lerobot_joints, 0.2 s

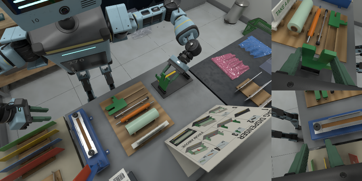R joints 123 62 -80 114 -58 83 -48, 420 -210 214, -10 49 -86, 98 21 0, 36. L joints 81 100 -61 108 -36 65 -78, 399 410 155, 23 -75 -62, -95 -30 0, 59. Torso joints 416. Base. Camera 736 94 758, -46 18 -87, 35 94 0
{"right_j1.pos": 123.1, "right_j2.pos": 62.3, "right_j3.pos": -80.1, "right_j4.pos": 114.1, "right_j5.pos": -57.6, "right_j6.pos": 83.1, "right_j7.pos": -47.6, "right_grip.pos": 32, "left_j1.pos": 80.5, "left_j2.pos": 99.7, "left_j3.pos": -60.6, "left_j4.pos": 107.6, "left_j5.pos": -35.6, "left_j6.pos": 65.2, "left_j7.pos": -78.2, "left_grip.pos": 54, "t1.pos": 416.2, "forward.pos": 0.0, "left.pos": 0.0, "turn_left.pos": 0.0}

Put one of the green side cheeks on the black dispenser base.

{"right_j1.pos": 123.1, "right_j2.pos": 62.3, "right_j3.pos": -80.1, "right_j4.pos": 114.1, "right_j5.pos": -57.6, "right_j6.pos": 83.1, "right_j7.pos": -47.6, "right_grip.pos": 32, "left_j1.pos": 80.2, "left_j2.pos": 99.6, "left_j3.pos": -61.1, "left_j4.pos": 106.7, "left_j5.pos": -35.3, "left_j6.pos": 65.8, "left_j7.pos": -79.5, "left_grip.pos": 45, "t1.pos": 416.2, "forward.pos": -0.2, "left.pos": 0.1, "turn_left.pos": 0.0}
